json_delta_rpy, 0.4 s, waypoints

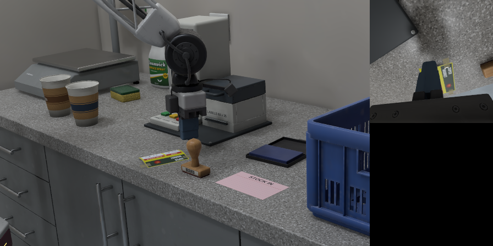R 679 65 46, -2 -1 -100, 41 -91 0, 0. Camera 793 -1208 463, -9 95 -29, 99 7 -7

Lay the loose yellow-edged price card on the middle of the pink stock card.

{"arm": {"position": {"x": 3.6, "y": 7.0, "z": -31.6}, "rotation": {"roll": 0.2, "pitch": -1.5, "yaw": 2.9}}}
